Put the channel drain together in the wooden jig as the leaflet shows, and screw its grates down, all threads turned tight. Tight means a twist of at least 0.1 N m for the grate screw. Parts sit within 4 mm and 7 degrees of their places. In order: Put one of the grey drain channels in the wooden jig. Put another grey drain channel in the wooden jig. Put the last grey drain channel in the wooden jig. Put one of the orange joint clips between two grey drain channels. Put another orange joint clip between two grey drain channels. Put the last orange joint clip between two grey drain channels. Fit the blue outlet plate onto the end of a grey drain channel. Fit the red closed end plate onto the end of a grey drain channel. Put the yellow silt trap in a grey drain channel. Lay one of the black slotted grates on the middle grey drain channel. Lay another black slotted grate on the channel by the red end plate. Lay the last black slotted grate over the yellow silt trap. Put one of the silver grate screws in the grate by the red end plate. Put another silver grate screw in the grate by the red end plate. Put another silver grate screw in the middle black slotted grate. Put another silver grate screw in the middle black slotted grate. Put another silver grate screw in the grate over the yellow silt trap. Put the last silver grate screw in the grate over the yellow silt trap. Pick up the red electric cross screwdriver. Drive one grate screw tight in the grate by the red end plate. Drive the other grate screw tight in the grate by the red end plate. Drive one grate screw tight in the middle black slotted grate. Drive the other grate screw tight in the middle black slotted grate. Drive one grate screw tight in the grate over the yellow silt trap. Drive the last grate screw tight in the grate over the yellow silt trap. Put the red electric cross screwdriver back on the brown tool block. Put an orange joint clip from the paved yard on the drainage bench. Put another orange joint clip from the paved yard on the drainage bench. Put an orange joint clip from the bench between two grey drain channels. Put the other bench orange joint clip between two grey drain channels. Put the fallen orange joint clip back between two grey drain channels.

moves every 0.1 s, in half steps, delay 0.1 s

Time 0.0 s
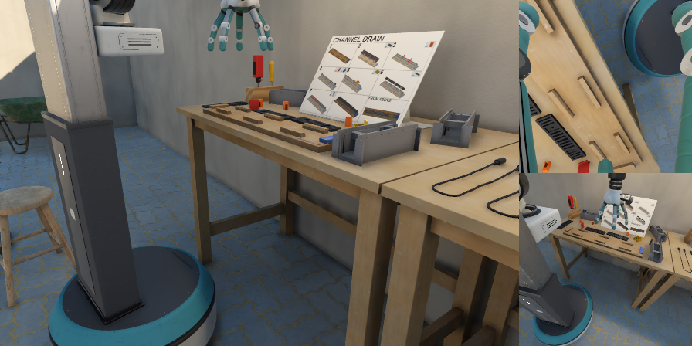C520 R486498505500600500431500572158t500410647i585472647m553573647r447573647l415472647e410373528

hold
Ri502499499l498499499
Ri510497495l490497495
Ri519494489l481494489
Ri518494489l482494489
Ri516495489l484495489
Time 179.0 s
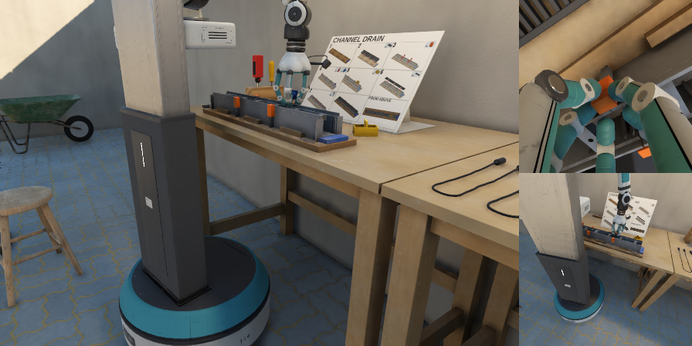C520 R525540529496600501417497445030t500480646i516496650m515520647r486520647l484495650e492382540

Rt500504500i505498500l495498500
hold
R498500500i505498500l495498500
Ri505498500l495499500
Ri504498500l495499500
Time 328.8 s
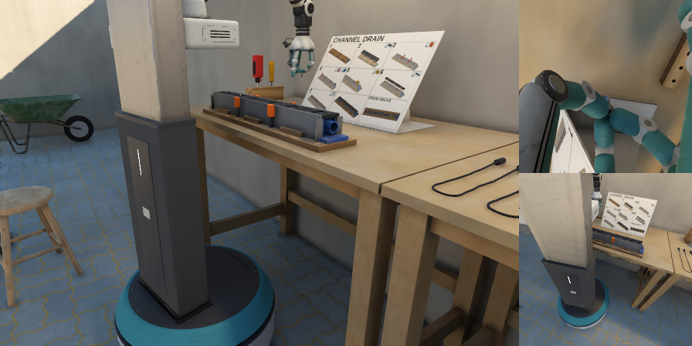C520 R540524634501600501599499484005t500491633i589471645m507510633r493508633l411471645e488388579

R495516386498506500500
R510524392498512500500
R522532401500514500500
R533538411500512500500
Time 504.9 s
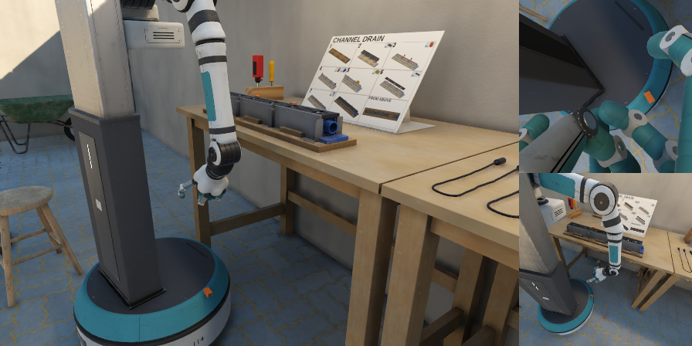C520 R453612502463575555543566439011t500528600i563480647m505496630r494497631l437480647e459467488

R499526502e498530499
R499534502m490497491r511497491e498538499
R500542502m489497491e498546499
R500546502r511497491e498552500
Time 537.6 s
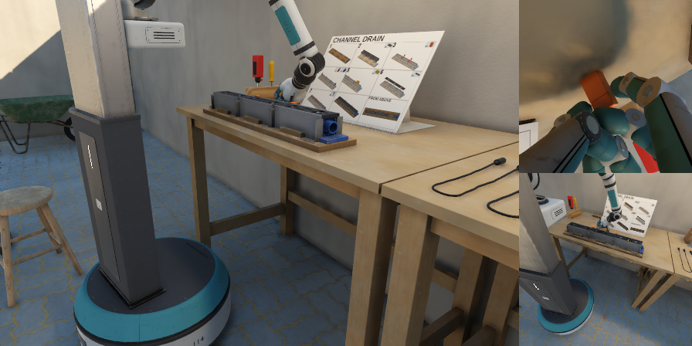C520 R520554595464566566469425558018t500529597i521494650m505490615r494491616l478494650e485429554

Rt500499503i505498500l495497500
Ri505498499l495498499
Ri505498499l496498499
Rl498499499
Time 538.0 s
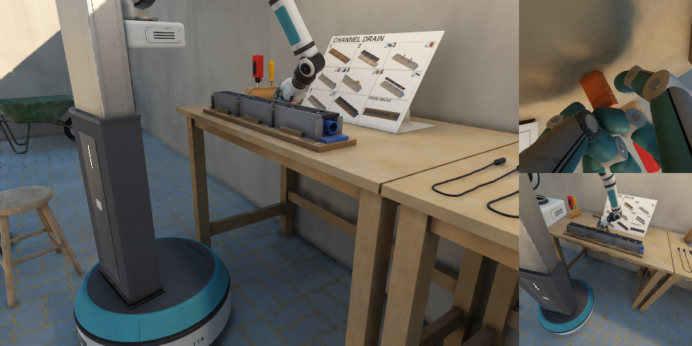C520 R520554595464566566469425558018t500529598i527491649m505490615r494491616l472491649e485429554

Ri501500498l501500498
Rt500499501i499500498
R499496502
R499478502i499500499
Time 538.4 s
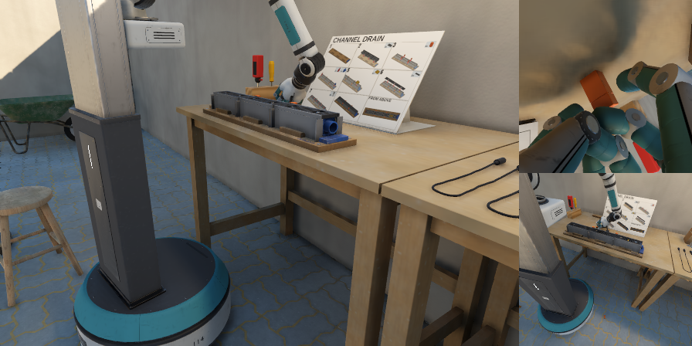C520 R520554595464566566469425558018t500529597i528491647m505490615r494491616l473491647e485428554

R500456502
R500438500498500500500t500499503
R497430495493504504500
R492426485481514507500
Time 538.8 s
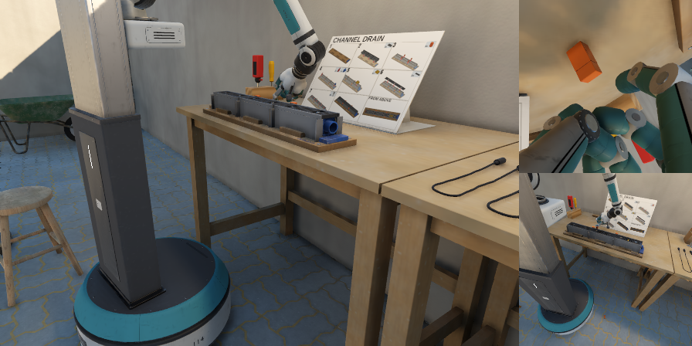C520 R519541595464567565471426561018t500529598i527491646m505490615r494491616l473491647e481418554

R489424474471522507500
R489426464465526509500
R488430460461532510500
R486432452457542511500t500499501
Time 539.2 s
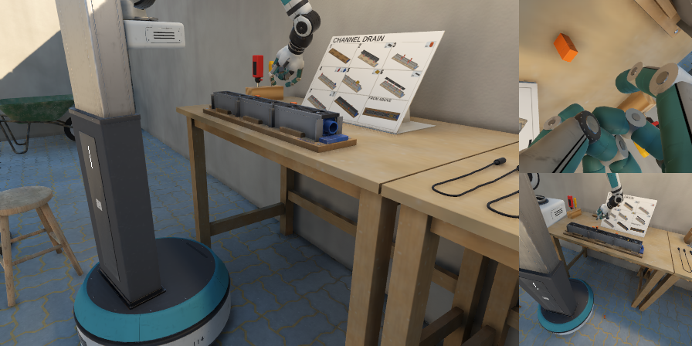C520 R517525586471580553491443581018t500529598i527491646m505490615r494491616l473491647e468398554

R482436445458552513500
R478448431461564518500t500499502
R478462421466574521500t500499503
R477478417473578523500
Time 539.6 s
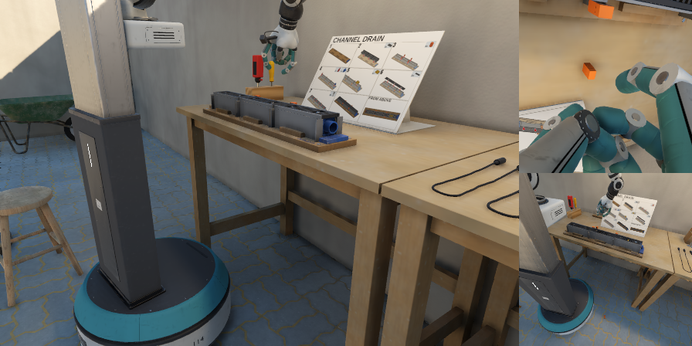C520 R513514571482590539538470587018t500529597i527491646m505490615r494491616l473491647e454383551

R476492415479580524500
R476500415483580523500
R474504416486580524500
R474506416488582524500
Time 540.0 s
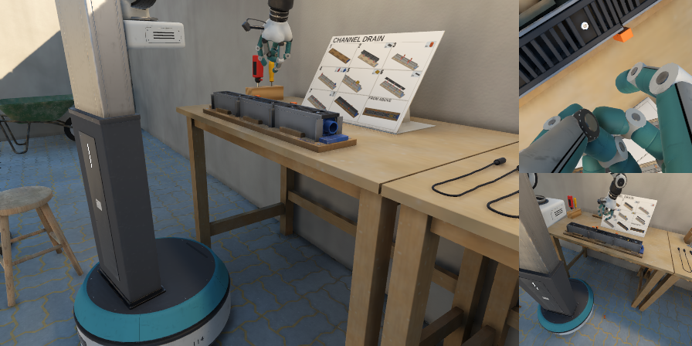C520 R507513551489593536586491550018t500529598i527491646m505490615r494491616l473491647e447379543

R477504417489582523500
R477504417491582523500t500499501
R476506415491582523500
R476506415494580524500t500499502
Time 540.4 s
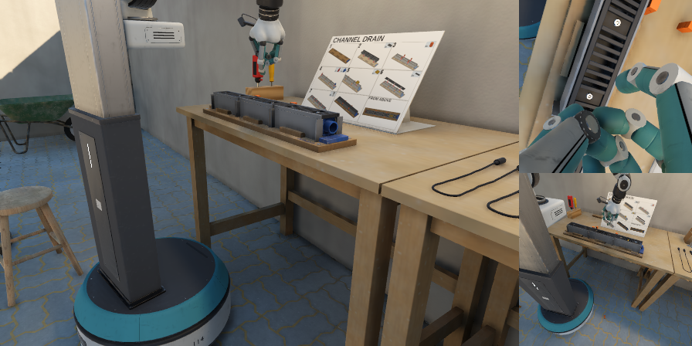C520 R503514534495593536600507497018t500529597i527491646m505490615r494491616l473491647e444378538

R474504416496580524500t500499503
R474504416496582524500
R477504417496582524500
R477504417497582521500
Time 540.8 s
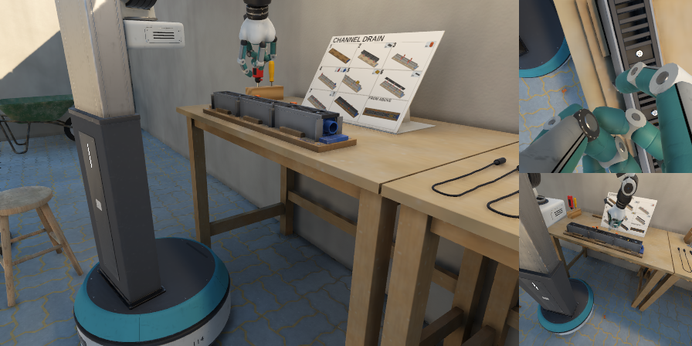C520 R496515512501594535571524434018t500528598i527491646m505490615r494491616l473491647e440379527

R476504415499582521500
R476504415502582522500
R477506417504582522500
R478504423503576520500t500499501
